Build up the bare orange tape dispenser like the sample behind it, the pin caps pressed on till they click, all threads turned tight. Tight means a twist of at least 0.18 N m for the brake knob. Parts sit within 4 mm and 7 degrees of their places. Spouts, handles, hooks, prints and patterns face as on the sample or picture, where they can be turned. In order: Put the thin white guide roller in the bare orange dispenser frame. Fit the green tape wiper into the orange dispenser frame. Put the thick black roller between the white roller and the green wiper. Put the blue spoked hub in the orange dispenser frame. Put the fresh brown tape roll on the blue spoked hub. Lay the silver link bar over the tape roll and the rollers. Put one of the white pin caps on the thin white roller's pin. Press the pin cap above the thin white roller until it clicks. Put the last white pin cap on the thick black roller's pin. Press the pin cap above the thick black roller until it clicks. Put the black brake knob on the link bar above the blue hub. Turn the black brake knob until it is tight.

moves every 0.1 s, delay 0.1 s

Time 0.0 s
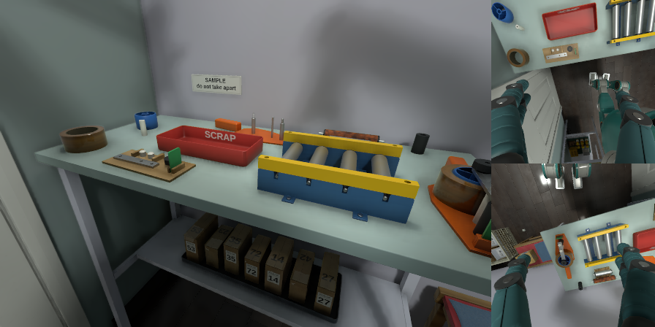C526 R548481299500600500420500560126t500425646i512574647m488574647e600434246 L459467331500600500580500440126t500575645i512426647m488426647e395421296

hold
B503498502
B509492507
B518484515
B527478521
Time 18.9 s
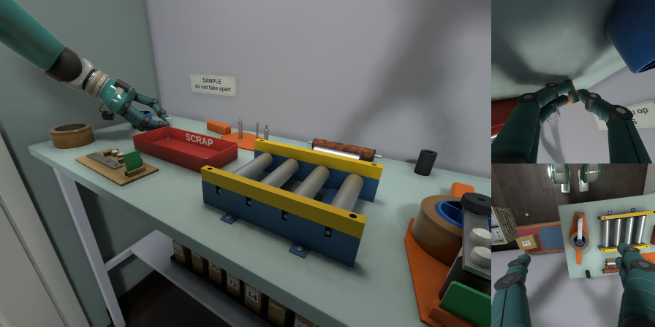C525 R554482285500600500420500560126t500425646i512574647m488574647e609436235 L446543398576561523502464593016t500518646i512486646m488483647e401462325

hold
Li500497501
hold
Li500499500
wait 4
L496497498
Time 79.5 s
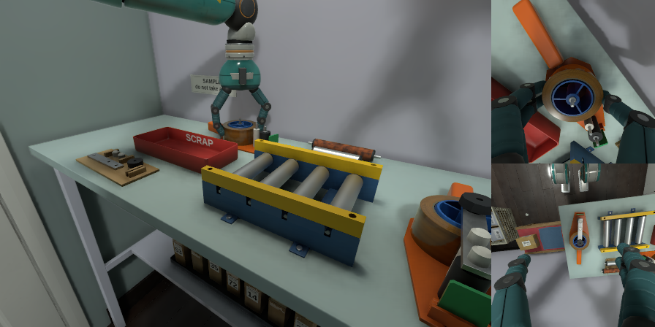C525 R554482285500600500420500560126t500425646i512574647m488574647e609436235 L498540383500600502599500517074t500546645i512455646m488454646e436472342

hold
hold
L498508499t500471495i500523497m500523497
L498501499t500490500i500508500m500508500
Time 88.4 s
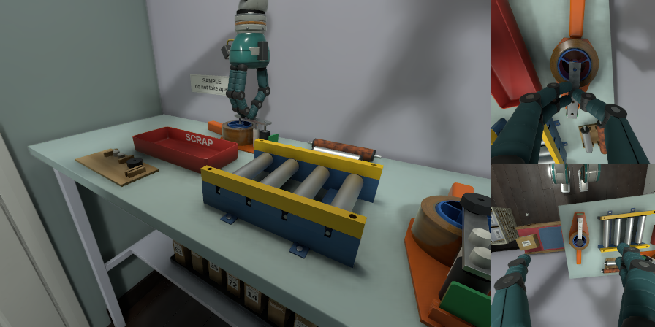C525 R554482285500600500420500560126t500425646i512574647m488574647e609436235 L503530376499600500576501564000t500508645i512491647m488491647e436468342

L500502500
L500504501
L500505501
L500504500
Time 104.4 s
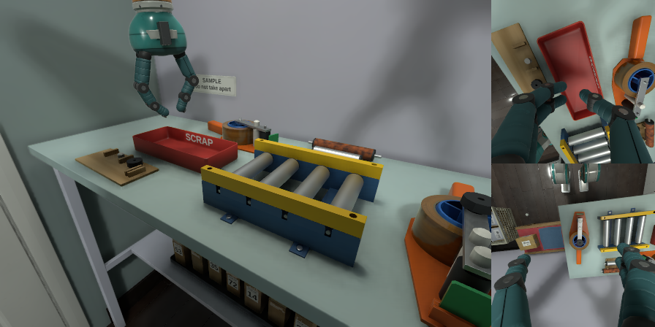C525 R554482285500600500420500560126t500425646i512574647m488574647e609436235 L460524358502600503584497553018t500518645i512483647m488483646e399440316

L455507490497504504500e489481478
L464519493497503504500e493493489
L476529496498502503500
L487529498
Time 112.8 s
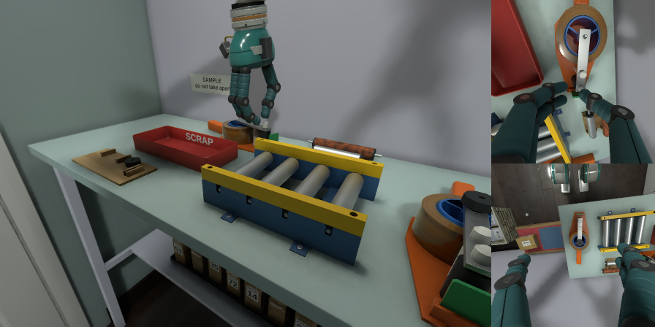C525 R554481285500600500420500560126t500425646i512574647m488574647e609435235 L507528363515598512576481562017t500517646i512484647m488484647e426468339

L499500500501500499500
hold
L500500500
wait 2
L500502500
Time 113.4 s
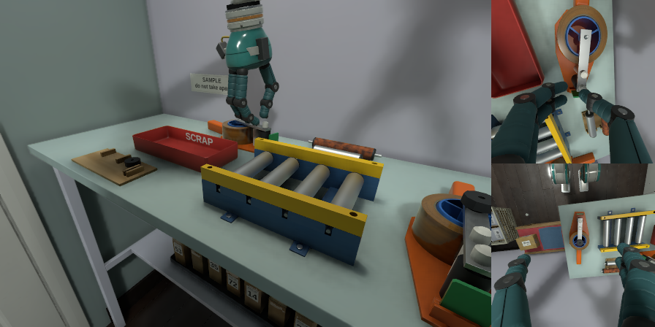C525 R554481285500600500420500560126t500425646i512574647m488574647e609435235 L506528363515598513576480562017t500517646i512484647m488484647e425468338

L500505499499500500500
L500507499
L500508500
L500508500
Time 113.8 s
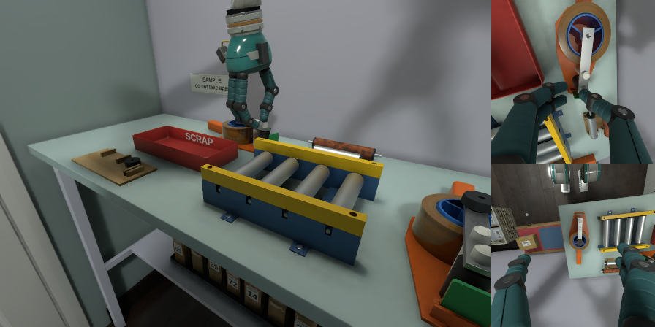C525 R554481285500600500420500560126t500425646i512574647m488574647e609435235 L507530363516598513576480562016t500517645i512484647m488484647e425469338

L500511499
L499514499
L499516499
Lt500503502
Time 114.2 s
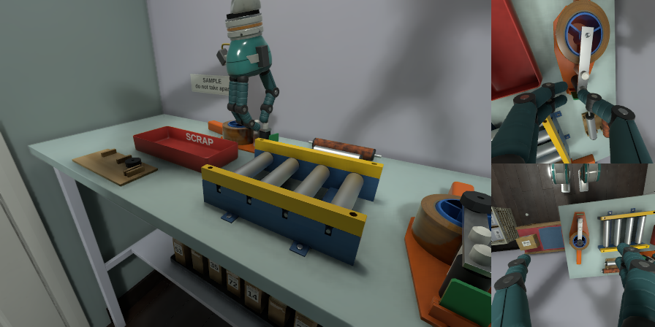C525 R554481285500600500420500560126t500425646i512574647m488574647e609435235 L507531364517598514575478562014t500515644i512484647m488484647e424469339

L498515499
Lt500504503
hold
L498514499t500505504
L498508499
L498502499t500506504
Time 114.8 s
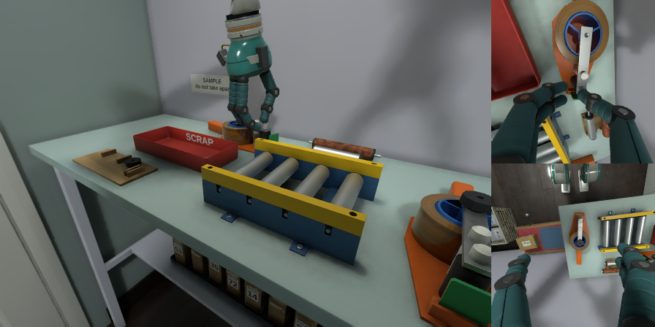C525 R554481285500600500420500560126t500425646i512574647m488574647e609436235 L507531364517598514575478562015t500516644i512484647m488484647e424469339

L499496499
L500491500
L501492501t500501500
L500497500t500498498
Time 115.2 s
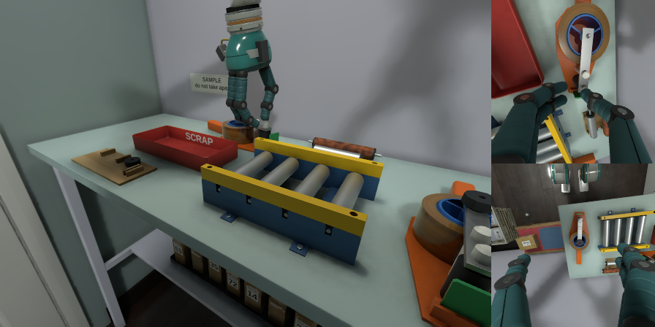C525 R554481285500600500420500560126t500425646i512574647m488574647e609435235 L507528363515598512576480562020t500521648i512484647m488484647e425468338

Lt500497498
hold
L499499500t500503499i500496500m500496500
L493492497500501501500t500508500i500491500m500491500
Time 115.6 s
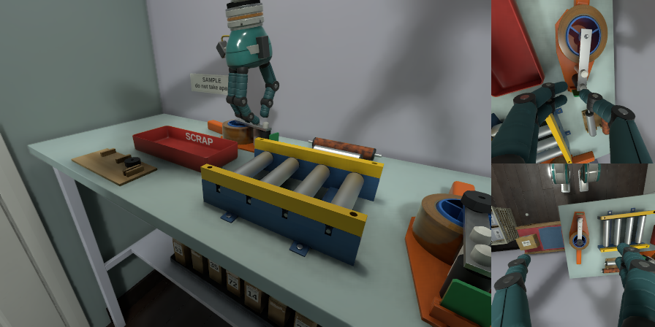C525 R554481285500600500420500560126t500425646i512574647m488574647e609435235 L506528363515598512576481563018t500519646i512483647m488483647e425468338

L484487494499501502500m500492500
L469489490498502503500
L456494485497503503500
L450497483497503504500
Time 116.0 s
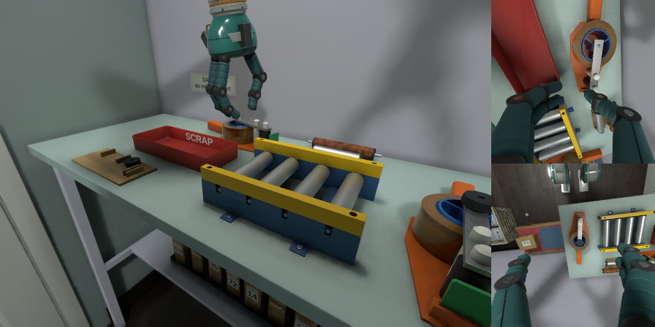C525 R554481285500600500420500560126t500425646i512574647m488574647e609435235 L493523359512599509578485561033t500526646i512475647m488475647e414460333

L449499482497503504500
L450500482497503504500
L450501483497503504500
L449501483496504504500
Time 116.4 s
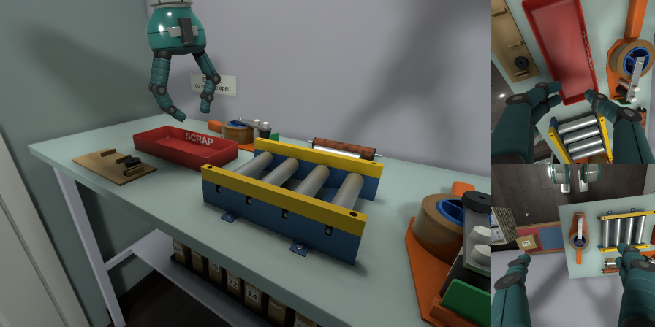C525 R554481285500600500420500560126t500425646i512574647m488574647e609435235 L468523350505600504582493557034t500526646i512475647m488475647e401444320

L450503483496504504500
L458515486497503504500e491478478
L468527490498502503500
L482529495498501502500
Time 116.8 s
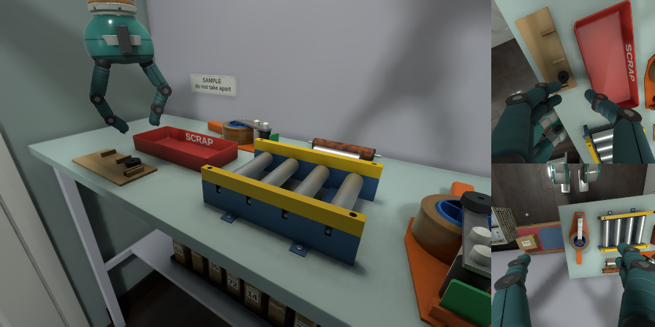C525 R554481285500600500420500560126t500425646i512574647m488574647e609435235 L452530345501600500584499554034t500526646i512475647m488475647e397433310

L493525498
L498517500
L499508500
L500503500
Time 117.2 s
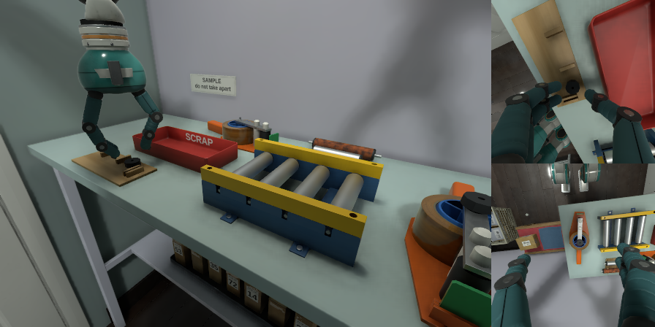C525 R553482284500600500421500561126t500425646i512574647m488574647e607436234 L449538343500600499585500553034t500526646i512475647m488475647e396437313

hold
hold
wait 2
L501507500501500500500t500497499i500502499m500502499
L502514500t500493498i500505499m500505499
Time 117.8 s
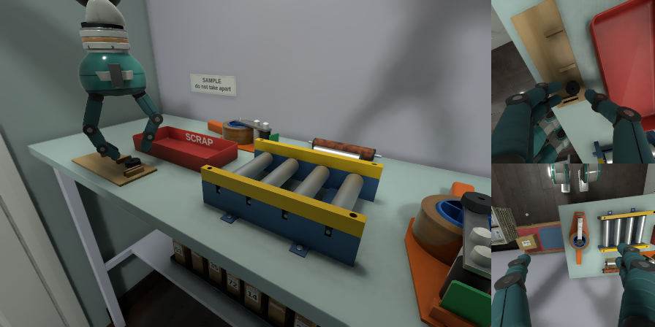C525 R554481285500600500420500560126t500425646i512574647m488574647e609435235 L450539344500600499584500554033t500526646i512475647m488475647e397437313

L501515500t500497500i500502500m500502500
L500511500t500493498i500505499m500505499
L500505500t500500501i500501500m500501500
Lt500501501m500500501
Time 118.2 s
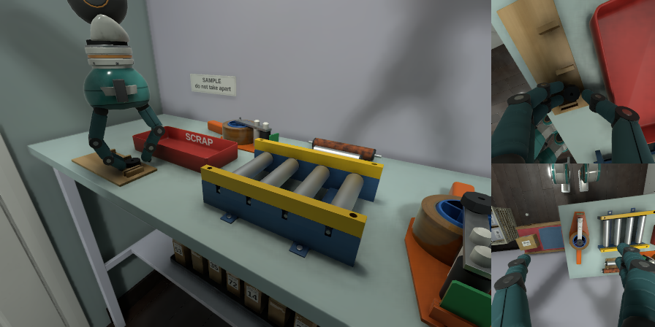C525 R554481285500600500420500560126t500425646i512574647m488574647e609435235 L451544344500600499584500554024t500520644i512479646m488479646e398440315

Lt500503501i500499501m500499501
Lt500496501i500503501m500504501
Lt500495500m500505500
Lt500495500i500505500m500505500
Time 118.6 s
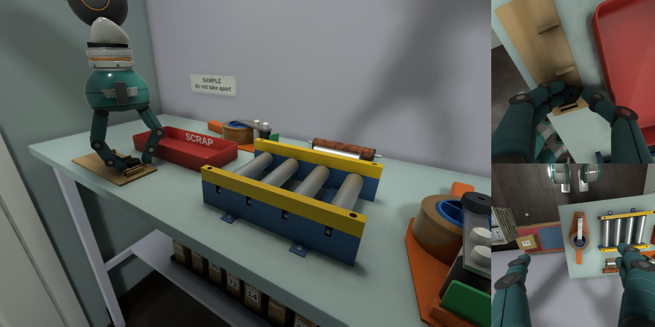C525 R554481285500600500420500560126t500425646i512574647m488574647e609435235 L451544344500600500584500554021t500519646i512481647m488481647e398440315

Lt500499500i500506500m500501500
Lt500496499i500503499m500503499
Lt500490496i500506497m500508497
L500501500t500485494i500509496m500511496
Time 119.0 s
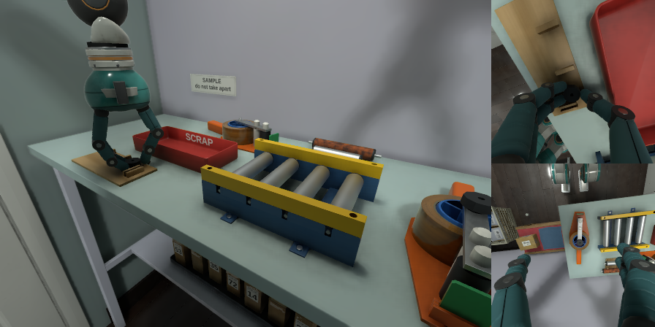C525 R554481285500600500420500560126t500425646i512574647m488574647e609435235 L451544344500600500584500554019t500518646i512482647m488482647e398440315

Lt500488495i500507497m500509497
Lt500489496i500508498
hold
hold
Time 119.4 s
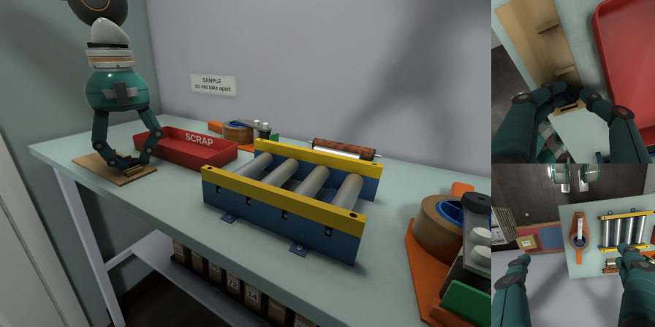C525 R554481285500600500420500560126t500425646i512574647m488574647e609435235 L451544344500600500584500554017t500517645i512482647m488483647e398440315

L500489500
L500476500
L502463501501497500500t500488496i500509497m500510497
L505456503500492500500
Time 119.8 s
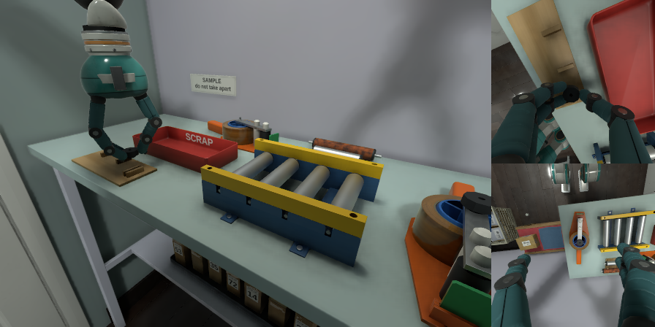C525 R554481285500600500420500560126t500425646i512574647m488574647e609435235 L451534344500600500583500555017t500517645i512482647m488483647e397434311

L512464510500481499500t500488495i500510496
L519479516500471499500t500486494i500511496m500511496
L522491518500466499500m500512496
L522498519500464500500i500511496
